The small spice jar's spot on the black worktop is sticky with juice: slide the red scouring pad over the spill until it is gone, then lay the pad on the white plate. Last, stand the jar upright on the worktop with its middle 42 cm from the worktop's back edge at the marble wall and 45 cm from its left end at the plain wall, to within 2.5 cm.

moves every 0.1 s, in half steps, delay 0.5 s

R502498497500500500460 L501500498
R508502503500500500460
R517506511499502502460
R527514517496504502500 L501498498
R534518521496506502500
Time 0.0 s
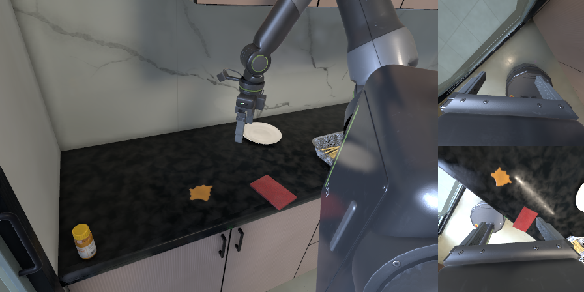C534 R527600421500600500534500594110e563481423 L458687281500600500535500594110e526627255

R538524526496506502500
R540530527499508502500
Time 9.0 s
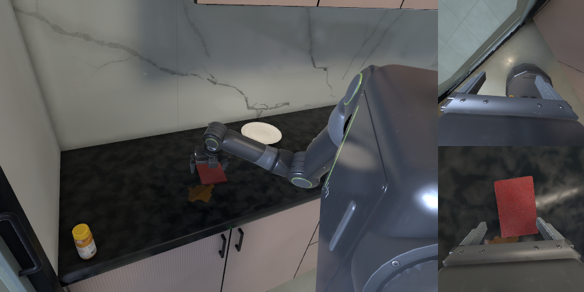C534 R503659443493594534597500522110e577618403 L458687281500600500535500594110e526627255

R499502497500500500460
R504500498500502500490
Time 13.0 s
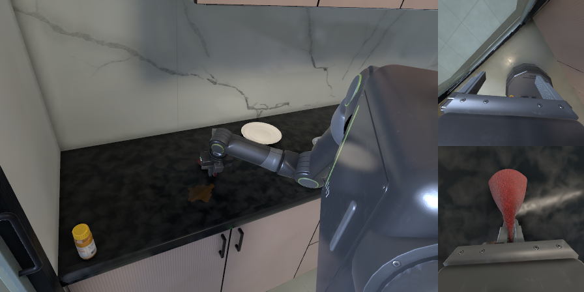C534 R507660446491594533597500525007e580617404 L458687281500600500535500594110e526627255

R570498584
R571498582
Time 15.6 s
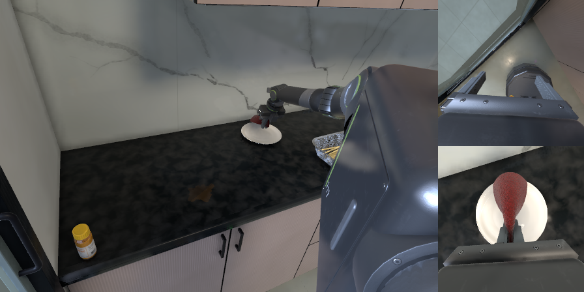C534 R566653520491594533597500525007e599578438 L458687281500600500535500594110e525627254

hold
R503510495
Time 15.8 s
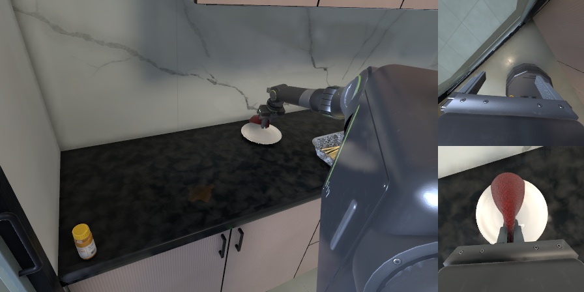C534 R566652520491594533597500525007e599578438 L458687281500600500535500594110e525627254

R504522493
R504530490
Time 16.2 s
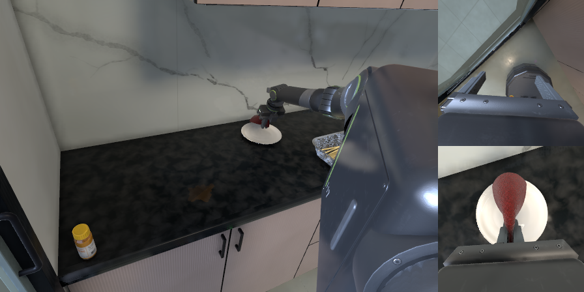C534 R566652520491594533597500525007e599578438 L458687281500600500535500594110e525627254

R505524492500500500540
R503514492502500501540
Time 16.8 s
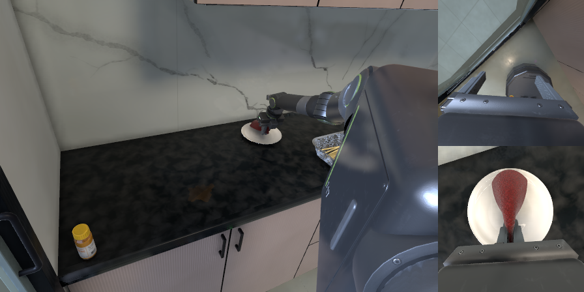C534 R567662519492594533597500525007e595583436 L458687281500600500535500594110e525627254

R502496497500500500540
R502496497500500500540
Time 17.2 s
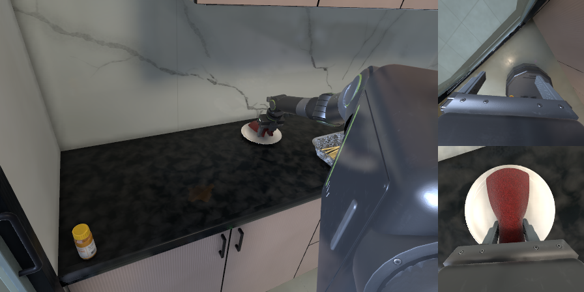C534 R567663519491594533597500525047e595584436 L458687281500600500535500594110e525627254

hold
hold
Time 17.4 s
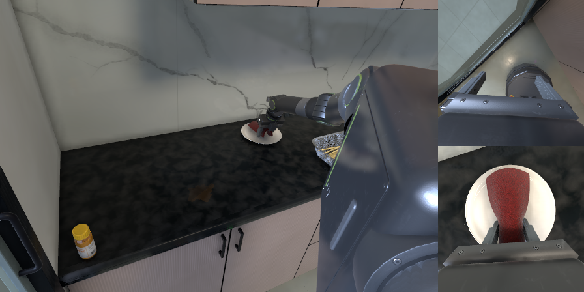C534 R567663519491594533597500525060e595584436 L458687281500600500535500594110e525627254

hold
hold
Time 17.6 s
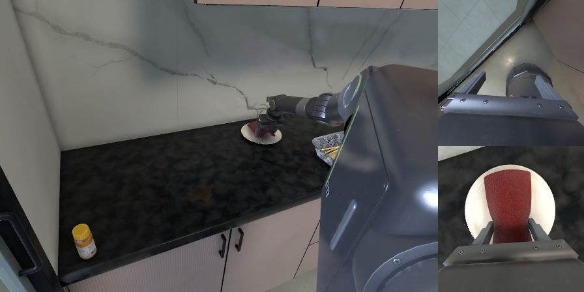C534 R567663519491594533597500525089e595584436 L458687281500600500535500594110e525627254

hold
hold
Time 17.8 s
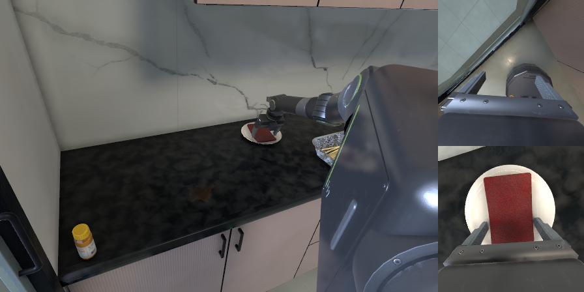C534 R567663519491594533597500525110e595584436 L458687281500600500535500594110e525627254

R499476497502496501500
R496454495502490501500
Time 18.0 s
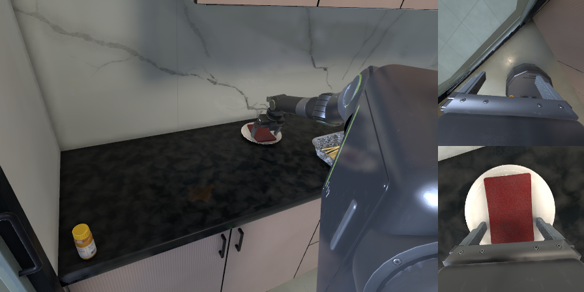C534 R567663519491594533597500525110e595584436 L458687281500600500535500594110e525627254

R487434483502484501500
R473430464500480500500
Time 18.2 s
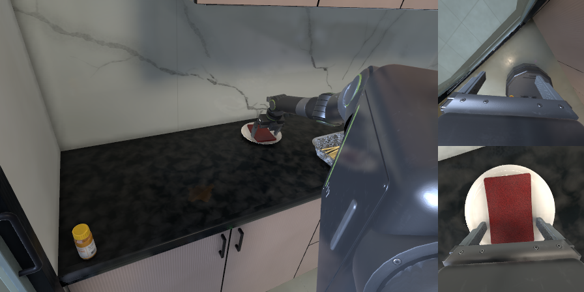C534 R567663519491594533597500525110e595584436 L458687281500600500535500594110e525627254

R453452440500478500500
R435478424501478503467
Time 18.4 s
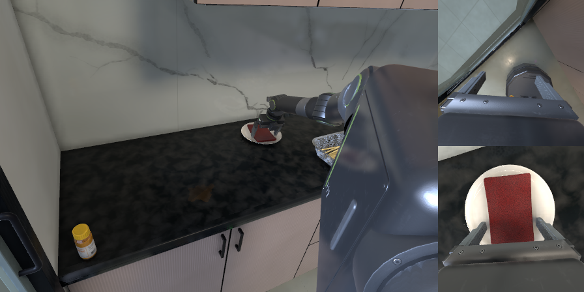C534 R567660519490594533596500527110e597583436 L458687281500600500535500594110e525627254

R429490418501478503500
R427492417499476502500
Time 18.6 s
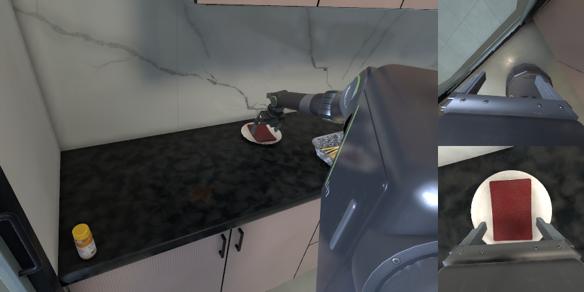C534 R565652516488594533594500534110e603579437 L458687281500600500535500594110e525627254

R427492417499476502500
R429492418501476503500
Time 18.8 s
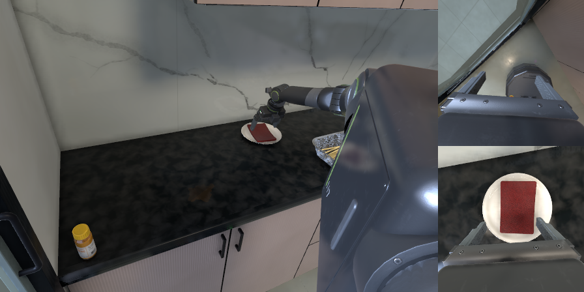C534 R561649511486594532592500540110e609574437 L458687281500600500535500594110e525627254

R431492419501476503500
R429492418500476500500
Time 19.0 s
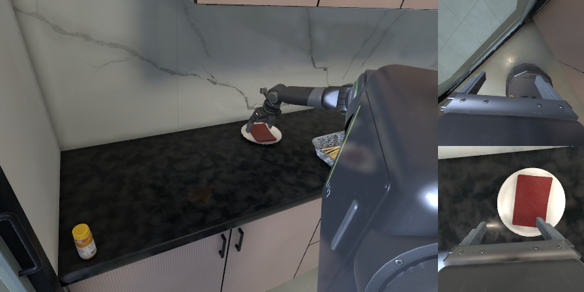C534 R553648503483593531588500547110e612574436 L458687281500600500535500594110e525627254

R429492418500478500500
R429492418501478503500
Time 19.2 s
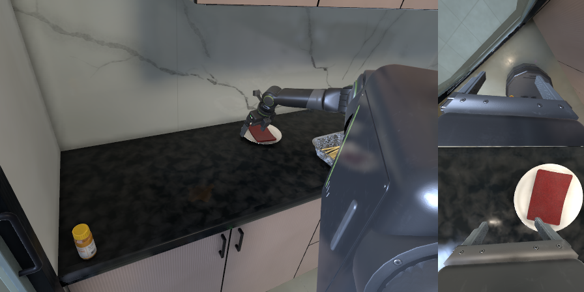C534 R542647491479593529582501557082e612576435 L458687281500600500535500594110e525627254

R430492416501476503500
R430492416499476502500
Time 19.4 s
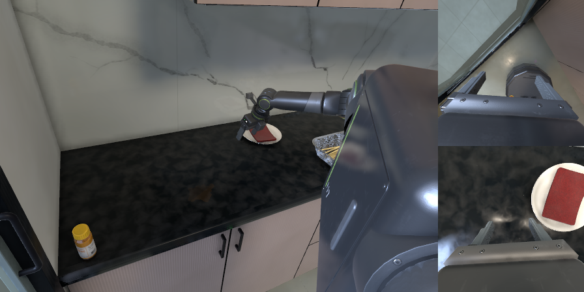C534 R535646482476593527576501565077e612579434 L458687281500600500535500594110e525627254

R429492418499476502500
R429492418500476500500
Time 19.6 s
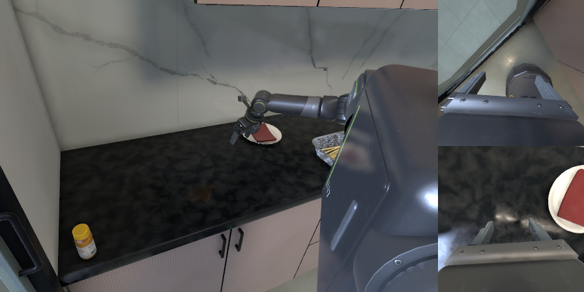C534 R526646474473593525571501571077e609584432 L458687281500600500535500594110e525627255

R430492416502476501500
R432492417501478503500
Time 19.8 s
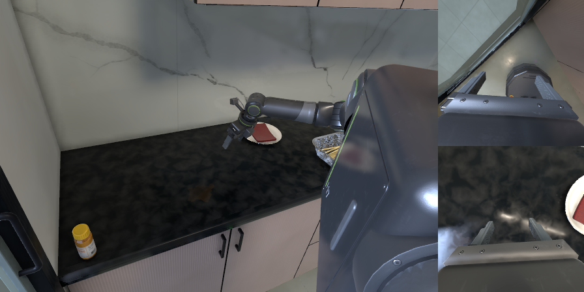C534 R521645467471593524565501576077e606589429 L458687281500600500535500594110e525627255

R432492417499478502500
R432492417500476500500
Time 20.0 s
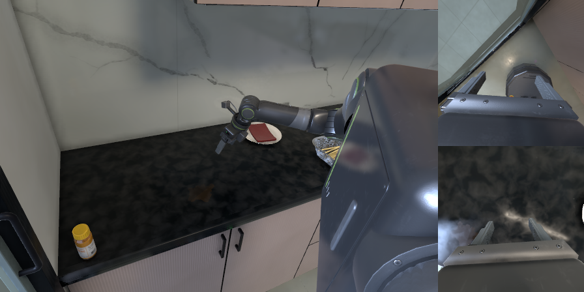C534 R513644458468593521558502581077e600596426 L458687281500600500535500594110e526627255

R432492417502476501500
R429492418501478503500
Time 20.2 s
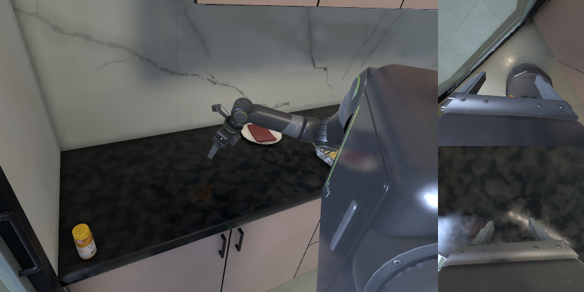C534 R503644446466592517549501587077e593603422 L458687281500600500535500594110e526627255

R430492416501478503500
R432492417502476501500
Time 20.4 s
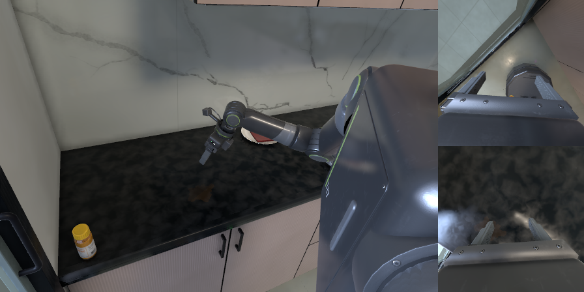C534 R497643440465592515543502590077e586609416 L458687281500600500535500594110e526627255

R432492417500476500500
R432492417499478502500
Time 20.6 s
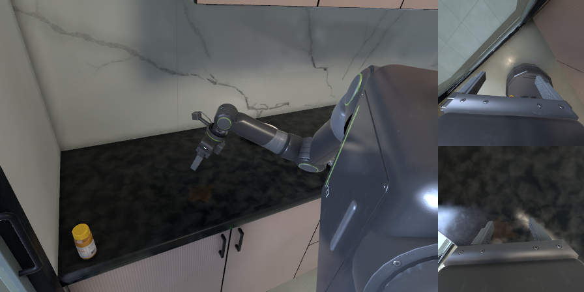C534 R489643431463592512534501594077e577614409 L458687281500600500535500594110e526627255

R432492417501478503500
R433492418502476501500
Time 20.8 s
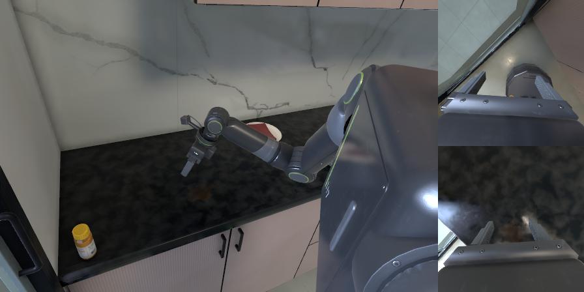C534 R481642422461592509526502596077e569618402 L458687281500600500535500594110e526627255

R433492418502476501500
R432492417501478503500
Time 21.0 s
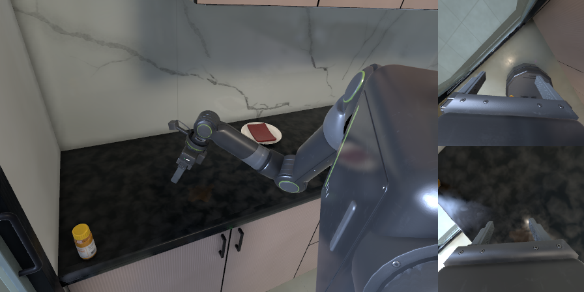C534 R471641410461592505515502599077e560620394 L458687281500600500535500594110e526627255

R432492417499478502500
R433492418500476500500
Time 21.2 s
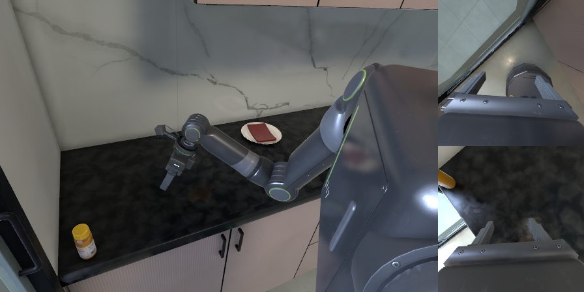C534 R465640404460591502509501600077e552621386 L458687281500600500535500594110e526627255

R432492420501476503500
R434492421501478503500
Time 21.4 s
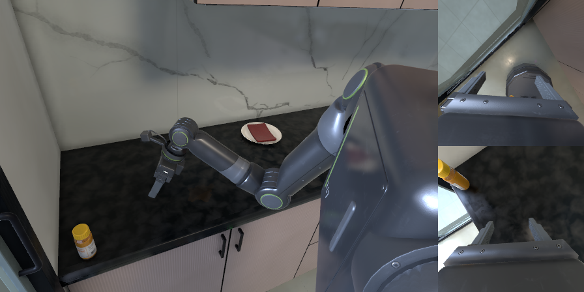C534 R455640392459591498497501600077e544620378 L458687281500600500535500594110e526627255

R439492424501480503500
R446492431501480503500
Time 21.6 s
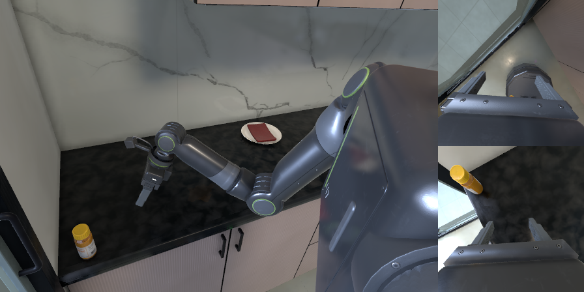C534 R450639385459591495491501600077e538618372 L458687281500600500535500594110e526627255

R457494447500484500500
R468496461500488500500
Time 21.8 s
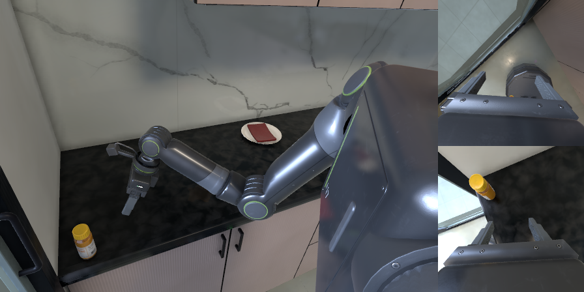C534 R440638374460591491479500598077e531615367 L458687281500600500535500594110e526627255

R485496479
hold
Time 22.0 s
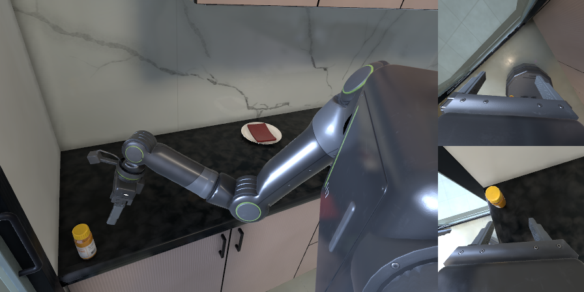C534 R434638368460591489473500596077e525611362 L458687281500600500535500594110e526627255

hold
hold
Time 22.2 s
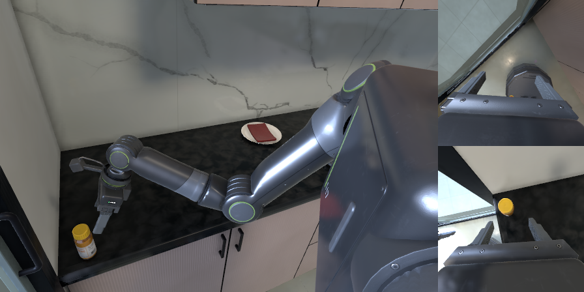C534 R429638361461591487467500594077e521607360 L458687281500600500535500594110e526627255

hold
hold
